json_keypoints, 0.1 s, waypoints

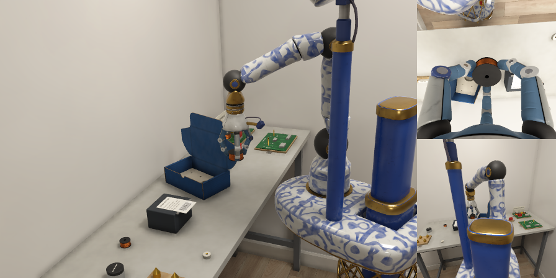R 275 238 1071, 0 1 -100, 18 98 1, 45, tips 0 -30 146, 27 16 146, -27 16 146. Base. Camera -729 1224 1691, 70 -61 -37, -67 -74 -6
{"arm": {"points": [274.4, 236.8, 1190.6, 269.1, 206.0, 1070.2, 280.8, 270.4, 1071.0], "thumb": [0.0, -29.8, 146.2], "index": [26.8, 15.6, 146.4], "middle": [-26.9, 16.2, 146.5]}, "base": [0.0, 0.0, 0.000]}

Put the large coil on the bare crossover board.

{"arm": {"points": [313.9, 123.6, 1191.7, 309.7, 98.6, 1071.6, 319.1, 148.9, 1071.7], "thumb": [0.0, -7.3, 137.5], "index": [-0.7, -0.3, 131.9], "middle": [0.4, 0.0, 132.0]}, "base": [0.6, -0.3, 0.000]}
